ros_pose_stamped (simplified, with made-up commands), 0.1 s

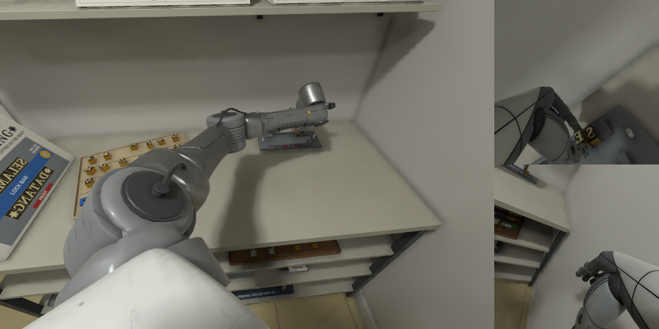R 468 -332 911, 0 0 -100, 91 42 0, 104, tips 9 -10 133, 25 112 135, 6 113 135, -11 113 131. L 788 525 848, 0 0 -100, -56 -83 0, 10, tips 15 -32 134, 17 -68 136, 7 -49 67, -11 -47 60. Base. Head 50 43. Camera 109 64 1372, 47 56 -68, 77 -64 0
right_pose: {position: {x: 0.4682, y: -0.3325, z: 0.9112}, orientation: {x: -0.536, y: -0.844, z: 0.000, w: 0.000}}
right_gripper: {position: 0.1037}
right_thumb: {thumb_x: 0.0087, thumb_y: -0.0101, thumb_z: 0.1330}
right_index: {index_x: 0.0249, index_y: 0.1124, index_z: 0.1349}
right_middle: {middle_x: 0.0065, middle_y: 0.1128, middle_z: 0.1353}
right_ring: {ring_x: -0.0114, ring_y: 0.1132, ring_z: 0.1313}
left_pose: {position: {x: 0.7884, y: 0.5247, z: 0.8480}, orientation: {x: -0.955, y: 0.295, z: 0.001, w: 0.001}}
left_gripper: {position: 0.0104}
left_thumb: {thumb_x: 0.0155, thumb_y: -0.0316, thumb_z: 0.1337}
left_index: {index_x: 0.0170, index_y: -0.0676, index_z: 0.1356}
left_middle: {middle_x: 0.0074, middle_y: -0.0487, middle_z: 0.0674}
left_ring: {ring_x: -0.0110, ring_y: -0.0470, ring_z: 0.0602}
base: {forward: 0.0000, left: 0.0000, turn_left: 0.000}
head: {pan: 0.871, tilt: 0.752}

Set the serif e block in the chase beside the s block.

right_pose: {position: {x: 0.4679, y: -0.3325, z: 0.9113}, orientation: {x: -0.536, y: -0.844, z: 0.000, w: 0.001}}
right_thumb: {thumb_x: 0.0088, thumb_y: -0.0099, thumb_z: 0.1331}
right_index: {index_x: 0.0249, index_y: 0.1122, index_z: 0.1349}
right_middle: {middle_x: 0.0065, middle_y: 0.1127, middle_z: 0.1354}
right_ring: {ring_x: -0.0114, ring_y: 0.1130, ring_z: 0.1314}
left_pose: {position: {x: 0.7897, y: 0.5251, z: 0.8397}, orientation: {x: -0.955, y: 0.295, z: 0.001, w: 0.002}}
left_gripper: {position: 0.0000}
left_thumb: {thumb_x: 0.0172, thumb_y: -0.0483, thumb_z: 0.1292}
left_index: {index_x: 0.0194, index_y: -0.0508, index_z: 0.1302}
left_middle: {middle_x: 0.0073, middle_y: -0.0480, middle_z: 0.0680}
